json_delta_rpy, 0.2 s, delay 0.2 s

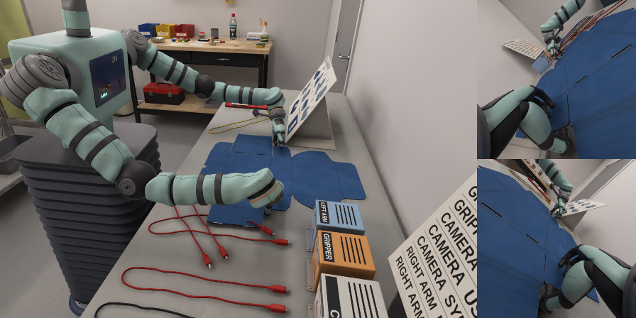R 605 -166 4, 8 21 -97, 35 91 22, 24, tips 15 14 90, 13 66 91, 5 36 62. L 612 181 4, 7 -22 -97, -31 92 -22, 25, tips 14 -13 90, 13 -65 91, 5 -36 62. Base. Camera 584 -822 532, -11 86 -50, 99 13 1

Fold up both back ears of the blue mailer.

{"right": {"position": {"x": 4.8, "y": 0.7, "z": 0.7}, "rotation": {"roll": 0.1, "pitch": 0.1, "yaw": -1.3}, "grip": 0.31}, "left": {"position": {"x": 3.6, "y": -1.1, "z": 1.0}, "rotation": {"roll": -0.2, "pitch": 0.1, "yaw": 1.8}}}
